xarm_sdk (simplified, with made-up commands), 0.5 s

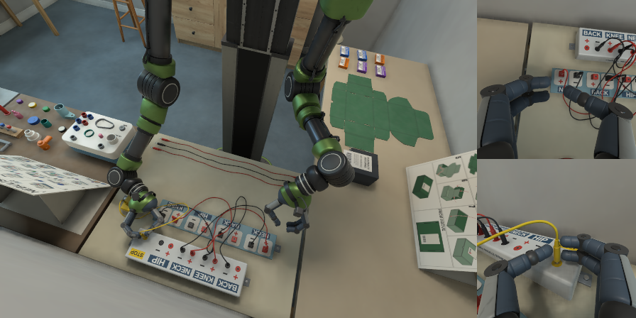R 591 -168 70, 89 46 -3, 46 -88 7, 10, tips 0 -14 129, 12 13 130, -12 13 131. L 454 241 152, 57 -1 -82, -1 -100 1, 18, tips 0 18 130, 12 -17 131, -12 -17 131. Base. Camera 664 124 810, -52 -10 -85, -28 96 6
right.set_servo_cartesian([591.4, -168.5, 69.9, 113.3, -85.4, 94.2])
right.set_gripper_position(65)
right.move_thumb(0.0, -13.6, 128.8)
right.move_index(11.5, 13.2, 130.2)
right.move_middle(-11.5, 13.1, 130.6)
left.set_servo_cartesian([454.1, 241.2, 151.9, 179.6, -34.9, -0.3])
left.set_gripper_position(118)
left.move_thumb(0.0, 18.0, 129.6)
left.move_index(11.5, -16.8, 130.5)
left.move_middle(-11.5, -16.5, 130.6)
base.move(0.0, 0.0, 0.0)

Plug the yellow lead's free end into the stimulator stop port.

right.set_servo_cartesian([592.0, -168.5, 70.9, 130.6, -85.1, 76.9])
right.set_gripper_position(132)
right.move_thumb(0.0, -20.1, 130.0)
right.move_index(11.5, 16.0, 130.3)
right.move_middle(-11.5, 16.5, 130.8)
left.set_servo_cartesian([454.2, 241.2, 152.0, 179.6, -34.9, -0.3])
left.set_gripper_position(116)
left.move_thumb(0.0, 17.8, 129.5)
left.move_index(11.5, -17.3, 130.7)
left.move_middle(-11.5, -16.9, 130.7)
base.move(-0.1, 0.1, 0.0)
